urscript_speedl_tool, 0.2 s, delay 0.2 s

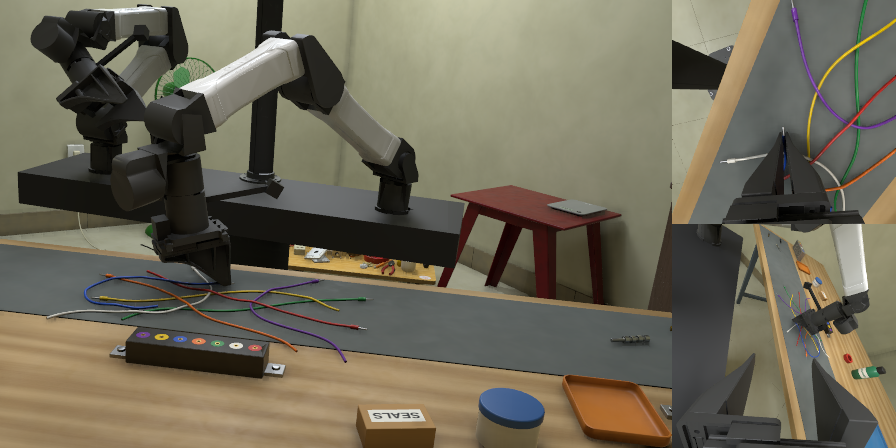R -344 178 1259, 61 55 -57, -34 -47 -81, 75. L -133 383 989, 14 99 7, 45 0 -89, 5. Camera 396, 2 28 96, 100 -9 0

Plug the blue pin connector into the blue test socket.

speedl(in_tool([0.000, 0.000, 0.000, 0.00, 0.00, 0.00]), a=5) # right
rq_move(0) # right
speedl(in_tool([0.003, 0.006, 0.000, -0.08, -0.06, 1.25]), a=5) # left
rq_move(255) # left
